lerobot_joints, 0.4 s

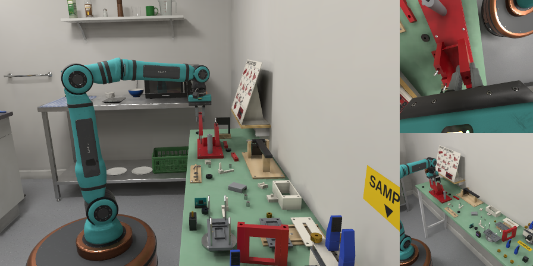R joints -34 -8 104 0 84 -67, 491 288 147, 0 0 -100, -98 -18 0, 18. Camera 761 -1204 490, -17 95 -26, 98 17 -3
{"j1.pos": -33.9, "j2.pos": -7.7, "j3.pos": 103.7, "j4.pos": -0.3, "j5.pos": 83.8, "j6.pos": -66.6, "grip.pos": 16}

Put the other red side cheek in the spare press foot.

{"j1.pos": -33.8, "j2.pos": -7.4, "j3.pos": 109.5, "j4.pos": -0.2, "j5.pos": 77.5, "j6.pos": -66.7, "grip.pos": 0}
